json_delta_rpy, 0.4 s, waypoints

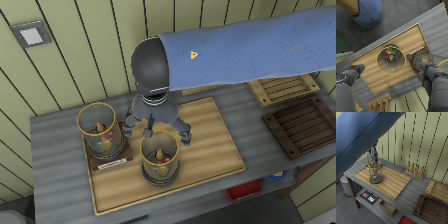R 454 -642 280, 1 1 -100, 100 -3 1, 140, tips 0 -82 176, 15 80 178, -15 80 178. Base. Camera 332 -295 982, 13 -51 -85, -97 -23 -1

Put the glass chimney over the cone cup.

{"done": true}
